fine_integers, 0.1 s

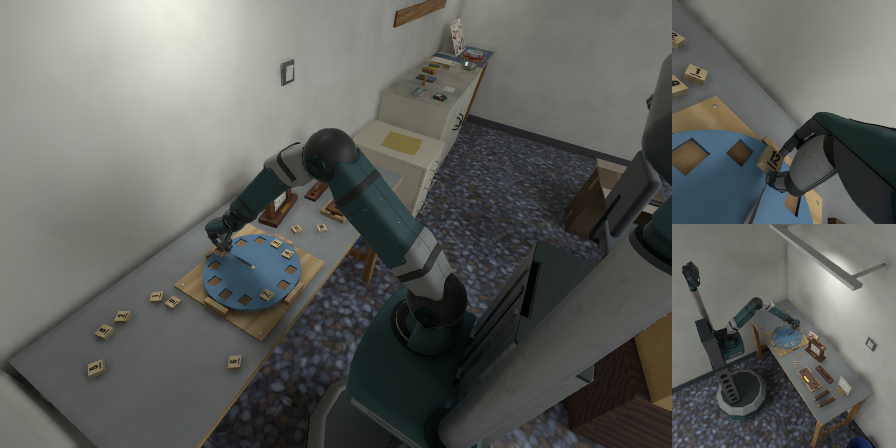R 688 12 77, 0 -5 -100, 100 7 0, 15, tips 15 26 124, 15 66 125, 7 45 63. Base. Camera 70 435 847, 34 -65 -68, -84 -54 9
68794,1249,7700,21237,22670,-530,1454,1521,2599,12419,1532,6625,12514,651,4479,6280,0,0,0

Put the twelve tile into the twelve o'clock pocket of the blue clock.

69837,-780,7270,21569,22367,-567,19,1619,3411,12270,1623,5847,12345,652,4485,6276,8,0,3
